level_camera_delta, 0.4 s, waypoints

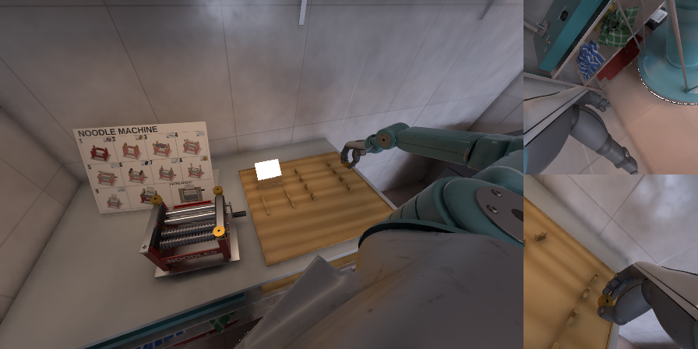R 362 483 559, 0 100 0, -20 0 98, 20, tips 15 29 124, 24 63 126, 6 64 125. L -222 746 -339, 5 89 -46, 42 -43 -80, 96, tips 15 12 123, 21 -106 124, 4 -106 125. Base. Head -41 45. Camera 1356, 0 70 71, 100 0 0

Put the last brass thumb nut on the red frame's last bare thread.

R368454457499461500485t501511497i499495499m500495499 L500500500t500500500 B500500500 E501500
